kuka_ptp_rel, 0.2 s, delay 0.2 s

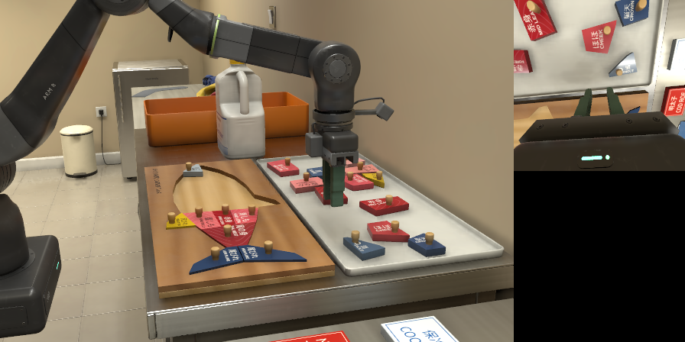R joints 10 50 54 0 75 -10, 680 -170 87, 2 0 -100, 0 -100 0, 27. Torso joints 450. Base. Camera 372 -1033 417, 19 94 -30, 98 -20 -2

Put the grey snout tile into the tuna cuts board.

PTP_REL {A1 0.66, A2 1.72, A3 -1.69, A4 -0.12, A5 0.10, A6 -0.61}
